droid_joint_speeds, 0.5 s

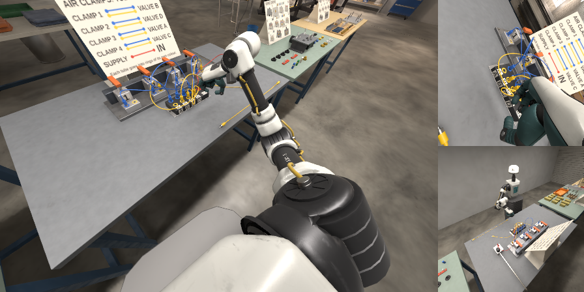R joints 40 41 110 57 -99 -23, 535 -363 129, 14 -16 -98, 77 64 1, 13, tips 17 27 107, 17 67 108, 6 43 74, -10 40 66, -21 39 60. Torso joints 266. Base. Camera 101 -51 504, 43 -38 -82, -59 -80 6

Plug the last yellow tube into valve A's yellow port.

[0.01, -0.01, -0.01, -0.01, -0.01, -0.01, 0.87, 0.000, 0.000, 0.000, 0.000, 0.000, 0.000, 0.000, 0.000, 0.000, 0.000, 0.000, 0.000, 0.000, 0.000, 0.000, 0.000, -0.012, 0.005, -0.256]
